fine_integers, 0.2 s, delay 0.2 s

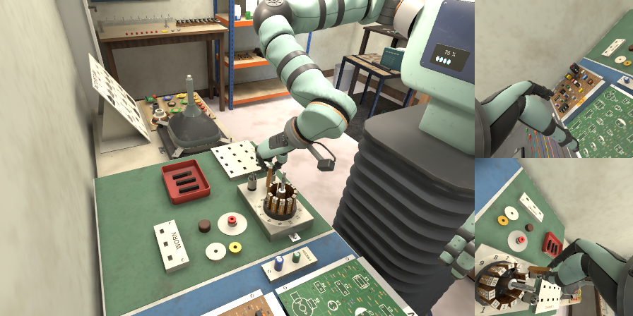R 422 -126 161, -23 -30 -92, 86 -50 -5, 0, tips 12 29 105, 13 47 106, 6 37 59. L 397 244 316, 0 0 -100, -100 0 0, 81, tips 13 10 103, 18 -89 104, 3 -90 105. Base. Camera 715 301 562, -36 -72 -59, -90 43 2
42183,-12636,16099,25462,14764,-5368,19,1238,2911,10465,1346,4682,10558,554,3699,5924,39712,24431,31633,22210,-22205,-12,8060,1275,1034,10331,1781,-8905,10425,342,-8955,10524,0,0,0

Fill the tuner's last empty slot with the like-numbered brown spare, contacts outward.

42204,-12679,15913,25459,14785,-5343,0,1331,3227,10398,1445,4320,10438,551,3693,5956,39696,24466,31635,22211,-22208,-24,8060,1275,1033,10331,1781,-8905,10425,342,-8955,10524,3,2,2
